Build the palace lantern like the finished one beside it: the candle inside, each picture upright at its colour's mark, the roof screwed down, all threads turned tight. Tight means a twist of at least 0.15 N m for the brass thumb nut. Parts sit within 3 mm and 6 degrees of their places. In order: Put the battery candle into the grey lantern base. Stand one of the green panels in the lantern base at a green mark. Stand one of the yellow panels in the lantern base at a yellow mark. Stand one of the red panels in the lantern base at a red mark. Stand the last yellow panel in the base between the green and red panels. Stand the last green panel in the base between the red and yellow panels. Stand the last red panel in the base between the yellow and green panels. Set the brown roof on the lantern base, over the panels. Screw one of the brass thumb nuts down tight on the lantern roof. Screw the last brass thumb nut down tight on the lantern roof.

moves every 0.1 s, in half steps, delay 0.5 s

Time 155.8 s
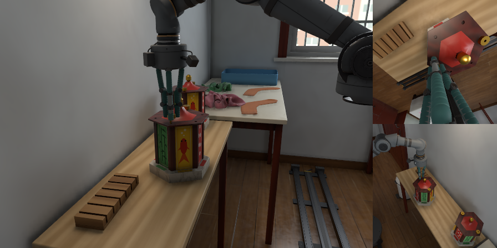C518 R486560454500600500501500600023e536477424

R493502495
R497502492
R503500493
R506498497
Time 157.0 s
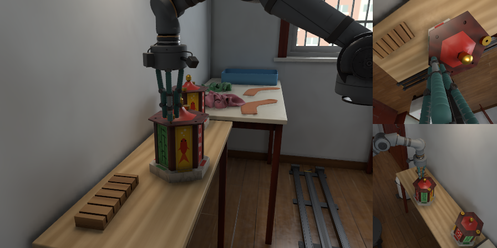C518 R486560453499600500500500600023e536476423

R497500496
R499500494
R503498493
R507498495
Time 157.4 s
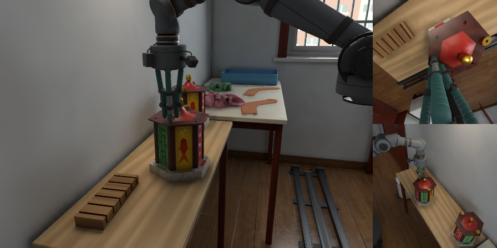C518 R485560454500600499501501600023e535478424

R510500499
R510500501
R511500505
R507500507
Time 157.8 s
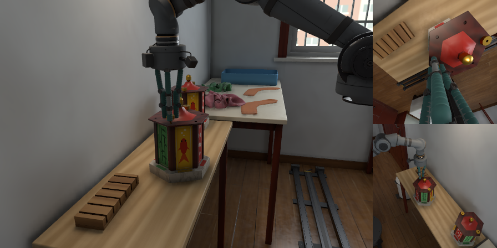C518 R485560453500600501500499600023e535476423

R503500508
R501500508
R501500504
R502502500
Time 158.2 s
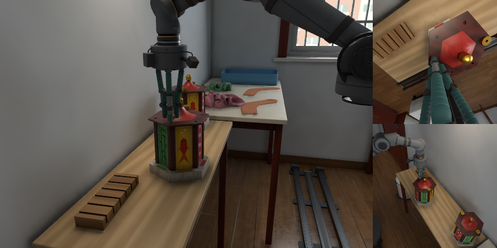C518 R486560453499600500500500600023e536476423

hold
hold
hold
R502502500
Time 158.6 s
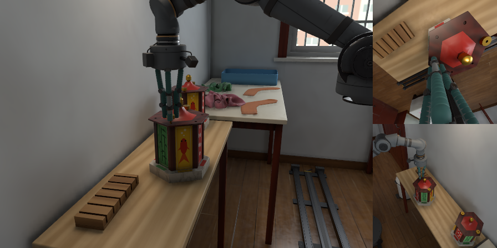C518 R485560454500600499500501600023e535477424

R502508500
R502510500
hold
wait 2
R502502502500544500500
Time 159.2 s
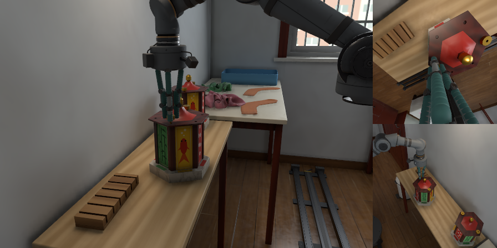C518 R486561453500600500501500600023e535477424

R504502501500588500500
R502502502500602500500
R502502502500604500500
R502502502500606500500
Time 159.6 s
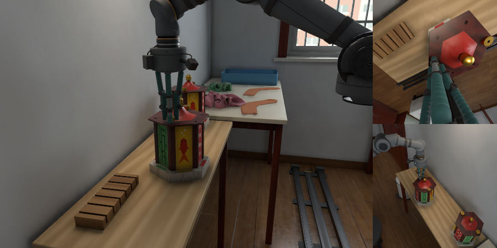C518 R485562453500600500501500600023e535477424

R502502500500606500500
R502502500500606500500
R502502500500604500500
R502502502502604500500
